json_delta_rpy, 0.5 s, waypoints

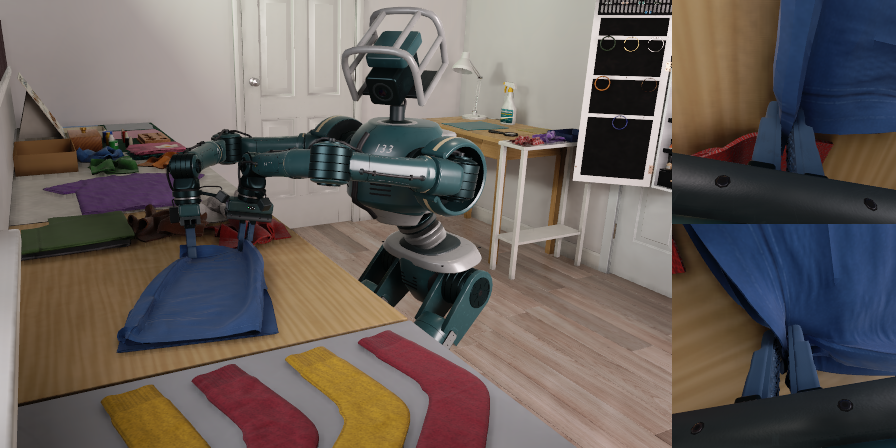R 521 -173 819, 6 19 -98, 34 92 20, 9. L 392 -151 816, 17 -4 -98, 93 -33 17, 6. Base. Camera 1070 1153 1337, -57 -77 -30, -81 59 1

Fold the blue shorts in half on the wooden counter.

{"right": {"position": {"x": 1.2, "y": 3.1, "z": 9.0}, "rotation": {"roll": -0.9, "pitch": 0.5, "yaw": -0.5}, "grip": 0.00}, "left": {"position": {"x": 2.5, "y": 4.4, "z": 10.1}, "rotation": {"roll": -2.4, "pitch": 1.6, "yaw": -0.5}}}
